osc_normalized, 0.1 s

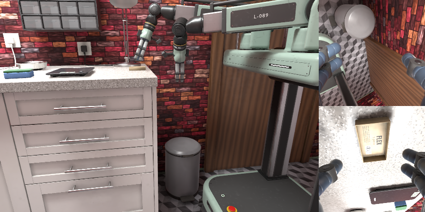R 613 -298 972, 40 7 -92, 1 100 8, 84, tips 0 -51 146, 12 50 147, -12 50 147. L 414 -220 898, -11 -52 -85, -14 -84 53, 85, tips 0 52 146, 12 -50 147, -12 -50 147. Camera 665 792 1039, -14 -95 -29, -99 15 -1

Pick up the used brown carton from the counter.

[0.000, 0.000, 0.000, 0.000, 0.000, 0.000, -0.34, 0.000, 0.000, 0.000, 0.000, 0.000, 0.000, 0.000, 0.000, 0.000, -0.097, -0.079, -0.117, -0.056, 0.007, -0.023, -0.35, 0.000, 0.000, 0.000, 0.000, 0.000, 0.000, 0.000, 0.000, 0.000]
